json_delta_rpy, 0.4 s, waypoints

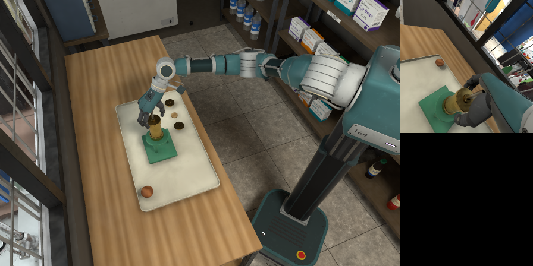R 203 -695 986, -1 0 -100, 97 -25 -1, 65, tips 15 7 125, 24 87 126, 6 87 125, -10 41 66, -21 39 59. Base. Camera 713 -160 1861, -50 -31 -81, -52 85 -1

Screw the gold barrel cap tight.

{"arm": {"position": {"x": 1.2, "y": 0.0, "z": -0.4}, "rotation": {"roll": 0.2, "pitch": -0.9, "yaw": 38.1}, "thumb": {"thumb_x": -0.2, "thumb_y": -0.5, "thumb_z": 0.0}, "index": {"index_x": 0.0, "index_y": 0.1, "index_z": 0.0}, "middle": {"middle_x": 0.0, "middle_y": 0.7, "middle_z": 0.0}, "ring": {"ring_x": 0.0, "ring_y": 0.1, "ring_z": -0.4}, "little": {"little_x": 0.8, "little_y": 0.1, "little_z": 0.2}}}
